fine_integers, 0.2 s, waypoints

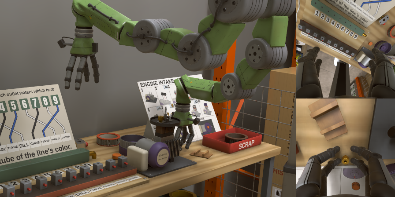R 446 -410 23, 0 0 -100, 34 94 0, 26, tips 18 -21 147, 18 21 146, -18 21 146, -18 -21 146. L 628 50 332, 0 0 -100, 14 -99 0, 126, tips 18 74 147, 18 -74 147, -18 -74 147, -18 74 147. Base. Camera -265 1408 635, 42 -88 -21, -90 -44 5
44617,-40959,2324,-5404,-30907,-4,2593,1842,-2115,14657,1842,2078,14618,-1842,2141,14632,-1842,-2149,14615,62832,5006,33214,-31303,-2231,-41,12610,1842,7400,14657,1842,-7408,14653,-1842,-7408,14653,-1842,7407,14654,0,0,0

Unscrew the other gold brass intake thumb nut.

44651,-40988,5007,-5243,-30955,17,2616,1842,-2015,14657,1842,2122,14613,-1842,2041,14632,-1842,-2049,14615,62796,5052,33219,-31375,-2049,50,12610,1842,7401,14657,1842,-7408,14653,-1842,-7409,14653,-1842,7408,14653,45,-91,1
